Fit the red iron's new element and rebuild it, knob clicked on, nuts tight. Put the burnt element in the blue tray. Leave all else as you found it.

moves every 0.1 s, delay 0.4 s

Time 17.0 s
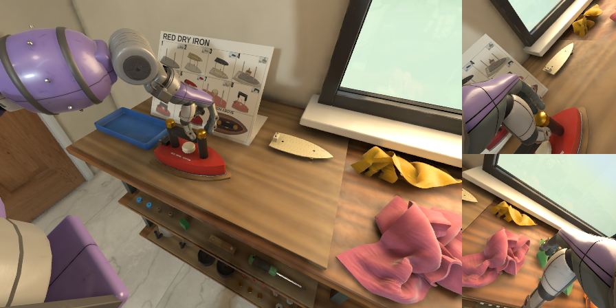C543 R594559265500600500566500575096t515488623i521606624m504606625r487607622e606543184 L481578359499600500418499443032t516477624i524430625m506429625r490460566e396534309 E541543

L500500500499558500500e540484533
L501500500500559500500
Re501499499 L501500500500559501500e548486529
L500501500500558501500
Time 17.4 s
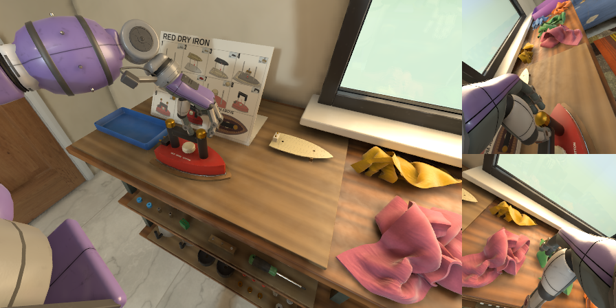C543 R594559265500600500566500575096t515488623i521606624m504606625r487607622e606543184 L481577359499600501401499513032t516477624i524430625m506429625r490460566e403530316 E541543

L499499500500559501500t499496500i499504500m500504500e547488520
L500500500500559501500t499495500i499505500m500505500
L500500500501551502500m500505500
L499501500501529502500t500496500i500505500m500505500
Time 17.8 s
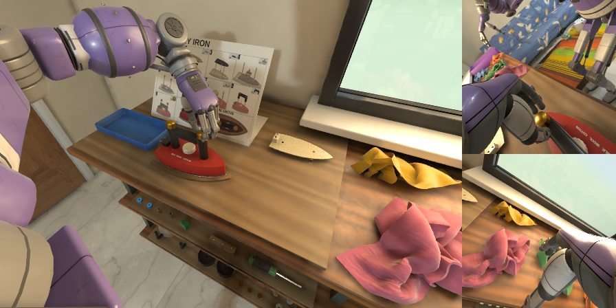C543 R594560265500600500566500575096t515488623i521606624m504606625r487607622e606542183 L481578359501600500443500582032t516477624i524430625m506429625r490460566e420525328 E541543

L499500500500509501500t500496500i500505500m500505500
Lt500496500m500505500
Lt500501500i500500499m500503500
Lt501494498i500503499m500503498
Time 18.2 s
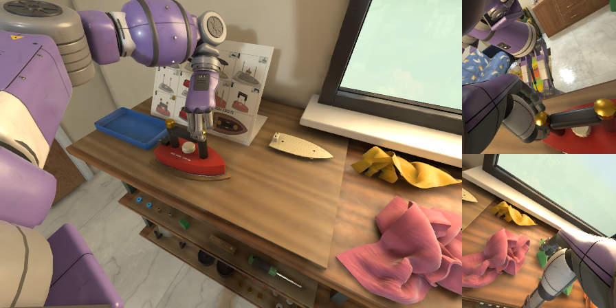C543 R594559265500600500566500575096t515488623i521606624m504606625r487607622e606542183 L481577359501600500519500598024t515473624i523434625m506434625r490460566e436521335 E541543

Lt502487496i499506498m500505497r500500497
Lt502482495i499508498m499507496
Lt502485496i499507498r500500497
Lr500500497
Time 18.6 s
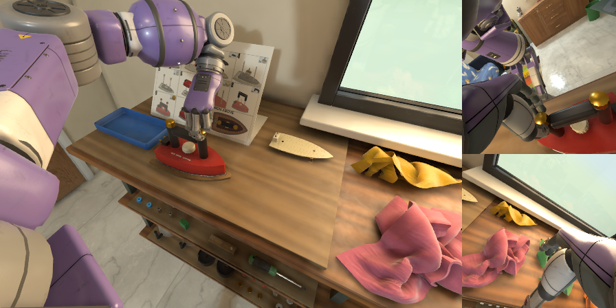C543 R594559265500600500566500575096t515488623i521606624m504606625r487607622e606542183 L481577359501600500526500596020t514472625i524437625m506437626r490460566e438521335 E541543

L499499500
Lt502485496i499507498r500500497
hold
Lt503484495m500507497r500499497
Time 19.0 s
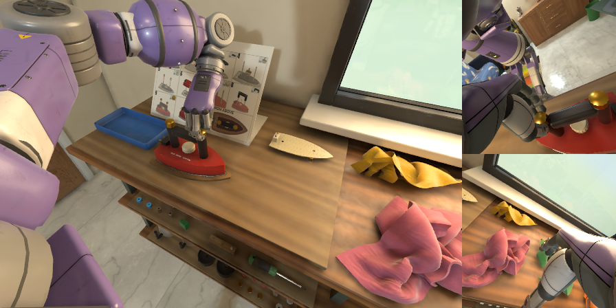C543 R594559265500600500566500575096t515488623i521606624m504606625r487607622e606542183 L481577359501600500526500596017t514470624i524438625m506438625r490460563e438521335 E541543

L500500500500499500500i498507498m500508497
L500500500500483500500r500499497e493497497
L500500500500461500500t503484495r500499498
L499499500500446500500
L499500500500442500500
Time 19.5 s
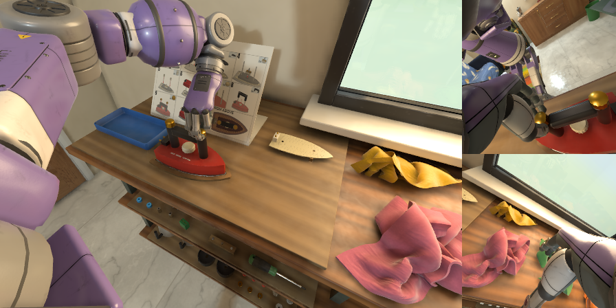C543 R594559265500600500566500575096t515488623i521606624m504606625r487607622e606542183 L480577359501600500526500596017t514470624i524438625m505438625r490459559e437521335 E541543

L500500501500440500500t502484495i499508497r500499499e453509477
L500499501500441499500
L500500501500442499500
L499500501500442499500
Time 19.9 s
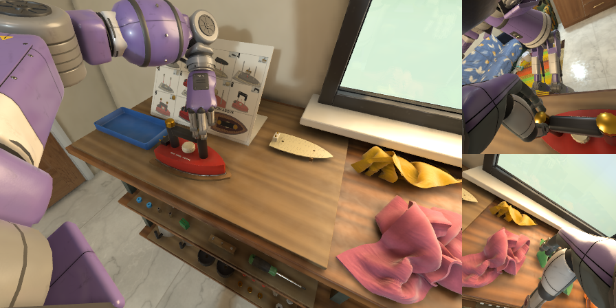C543 R594559265500600500566500575096t515488623i521606624m504606625r487607622e606542183 L480577359500600500482500598017t515470624i523438625m506438625r490458556e430522333 E541543

L500499501501443499500
L500500501501443499500
L500500501501446499500
L500499501500448499500t500485495e485511481
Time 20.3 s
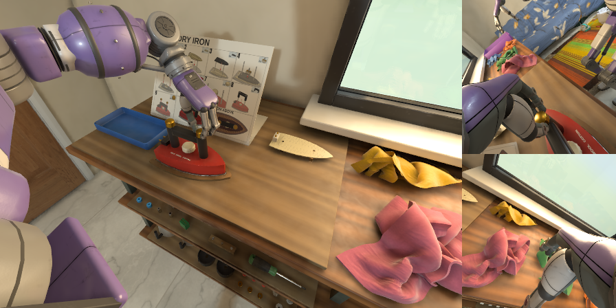C543 R594559265500600500566500575096t515488623i521606624m504606625r487607622e606542183 L481577359499600500415499552017t515469624i524437625m506438625r490457555e411526323 E541543

L500499501500448499500
L500500501500449500500
L500500501500449500500
L500500501500447500500
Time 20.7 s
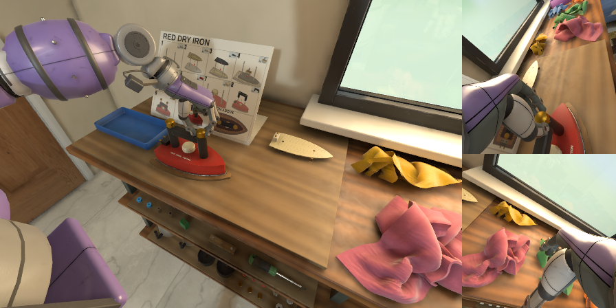C543 R594559265500600500566500575096t515488623i521606624m504606625r487607622e606542183 L480577359499600500403499476017t516469624i524437625m506438625r490457555e398532311 E541543

L500500501501443500500
Re500500499 L500499501501441500500e536480535
L500499501500442500500
L499499502500441501500
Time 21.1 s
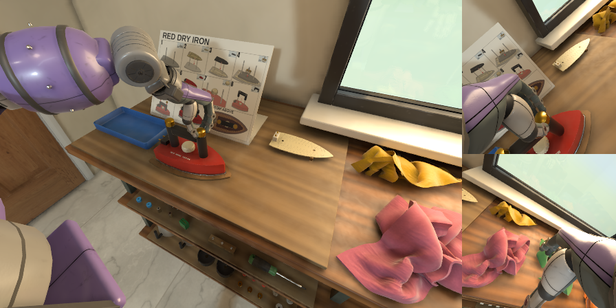C543 R594559265500600500566500575096t515488623i521606624m504606625r487607622e606541184 L480577359499600499444499417017t515470624i524438625m506438625r490457555e397532310 E541543

L499500501500441501500
L499500500500441501500
L499500500499445501500t500487497i499505499m500505498e542485517
L500499500499466501500t500495499i500502500m500501500
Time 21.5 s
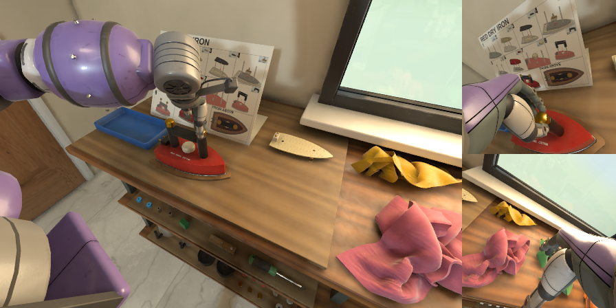C543 R594559265500600500566500575096t515488623i521606624m504606625r487607622e606542183 L481577359501600499522499402017t515470624i524438625m506438625r490457555e411526322 E541543

Lt500501500i500499500m500499500
L499500500500499500500t501501500i500498500m500499500
L499500500500505500500t501502500i500498500m500498500
L500500500500524500500t501501500i500497500m500497500
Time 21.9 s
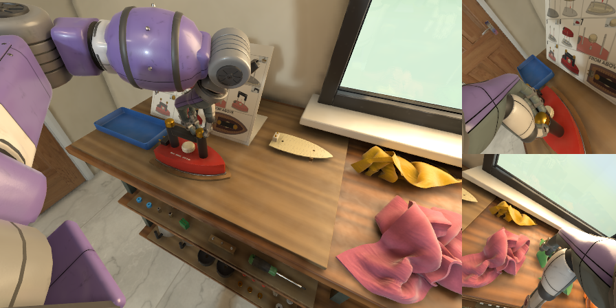C543 R594559265500600500566500575096t515488623i521606624m504606625r487607622e606542183 L480577359500600500586500448017t514471624i524439625m506439625r490457555e429520332 E541543

L500500500499545500500t501504500i500495500m500493500r500501502
L499500500499556499500i500495500r500501505
L500500500500559499500t500503500i500496500r500503506
L501500499500559499500i500497500r500502506
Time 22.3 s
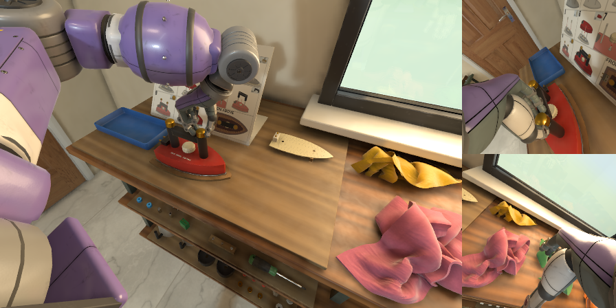C543 R594559265500600500566500575096t515488623i521606624m504606625r487607622e606542183 L480577360500600500590500457022t514474624i524437625m506437625r490457555e432519333 E541543

L501500499500558500500m501499500r500501505
L500500500501558499500r500500504
L499500500501559499500
L499500500500555499500
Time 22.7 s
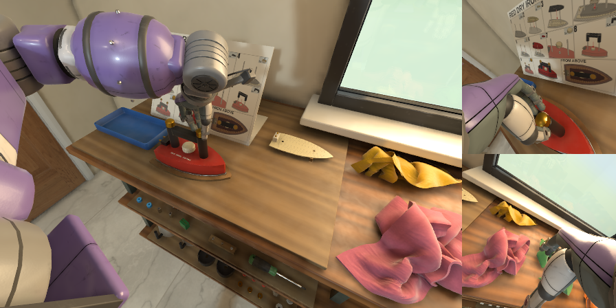C543 R594559265500600500566500575096t515488623i521606624m504606625r487607622e606542183 L480577360500600499540499408031t515477624i524431625m506430625r490459560e416524326 E541543

L500499501500553499500r500500501e488510484
L500499501499552498500
L501499501499551498500
L500500501500551499500
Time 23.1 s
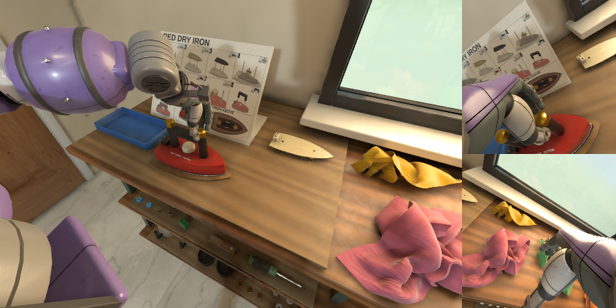C543 R594559265500600500566500575096t515488623i521606624m504606625r487607622e606542183 L481577359498600500460499408033t515477624i524430625m507430625r490460565e399532312 E541543

L500500500500554499500
L501500500499554499500
L501500500499556500500
Re500501500 L501500500500559500500e542480533
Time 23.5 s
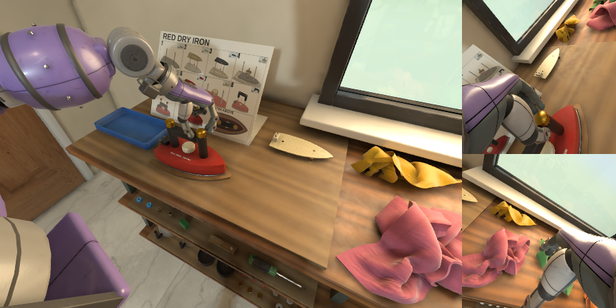C543 R594559265500600500566500575096t515488623i521606624m504606625r487607622e606542183 L480577359499600500409499459033t515477624i524430625m507430625r490460566e397533310 E541543

L501499500500560500500
L500498501500558500500
L500500500500558501500
L500501500500558501500t500495500i500503500m500504500e545492519
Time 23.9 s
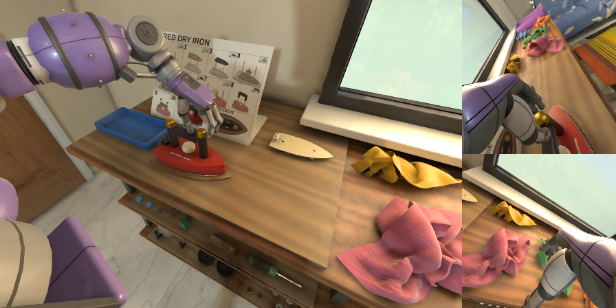C543 R594559265500600500566500575096t515488623i521606624m504606625r487607622e606542183 L480577359500600500406499534033t515477624i524430625m507430625r490460566e407528320 E541543

L500501500500559501500m500505500
L500500500500549502500t500495500i500504500m500505500e531493509
L500500500500526502500t500496500i500504500m500505500
Lt500499500m500505500
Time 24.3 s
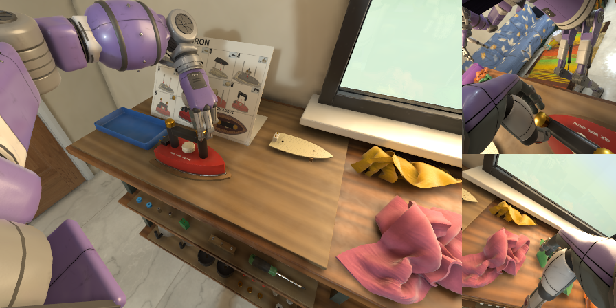C543 R594559265500600500566500575096t515488623i521606624m504606625r487607622e606542183 L480577359501600501462500592033t515477624i524430625m507430625r490460566e425523331 E541543

Lt500501500i500504500m500505500
Li500504501m500501500
hold
Li500505500
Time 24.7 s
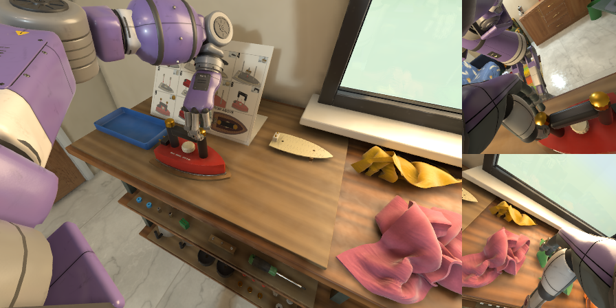C543 R594559265500600500566500575096t515488623i521606624m504606625r487607622e606542183 L480577359501600500526500596023t515473624i524434625m507435625r490460566e438520335 E541543

L500500501501491500500t500497499i500502499m500502499
L500500501501470500500t501491498i499505498m499505498r500500499
L500500501500451500500t501485496i498508497m499508497r500500497e471504490
L500500500500443499500t502483495i498509497m499510496
